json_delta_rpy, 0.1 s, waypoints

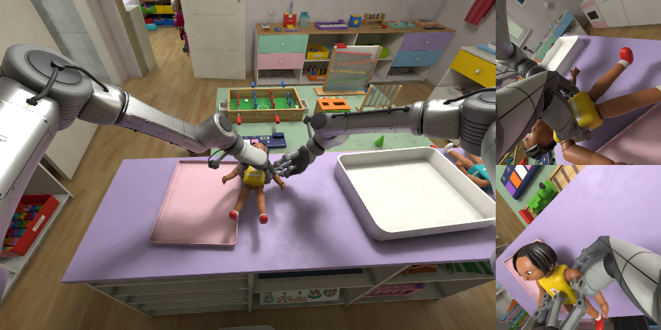R 639 -121 842, -26 94 -23, 23 -17 -96, 18, tips 16 34 134, 25 68 136, 7 67 135, -11 47 60. L 605 -56 840, 16 -5 -99, 20 98 -2, 66, tips 11 -5 134, 25 -87 135, 7 -88 135, -11 -47 60. Base. Head -3 46. Camera 138 -6 1390, 69 -4 -72, -5 -100 0

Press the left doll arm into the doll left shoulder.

{"right": {"position": {"x": -2.2, "y": -3.9, "z": 0.0}, "rotation": {"roll": 0.1, "pitch": 0.1, "yaw": -1.5}, "grip": 0.03, "thumb": {"thumb_x": 3.9, "thumb_y": 33.7, "thumb_z": -15.0}, "index": {"index_x": -2.4, "index_y": -18.2, "index_z": -6.2}, "middle": {"middle_x": -0.7, "middle_y": -15.4, "middle_z": -7.3}, "ring": {"ring_x": 0.0, "ring_y": -0.6, "ring_z": 0.4}}, "left": {"position": {"x": 0.3, "y": 2.5, "z": 1.2}, "rotation": {"roll": 0.0, "pitch": -0.1, "yaw": -0.8}, "grip": 0.49, "thumb": {"thumb_x": 3.4, "thumb_y": -39.7, "thumb_z": -7.0}, "index": {"index_x": -1.4, "index_y": 18.6, "index_z": -3.0}, "middle": {"middle_x": -0.7, "middle_y": 16.5, "middle_z": -4.8}, "ring": {"ring_x": 0.0, "ring_y": -0.1, "ring_z": 0.0}}, "base": {"forward": 0.6, "left": -0.6, "turn_left": 0.0}, "head": {"pan": -0.3, "tilt": -0.2}}
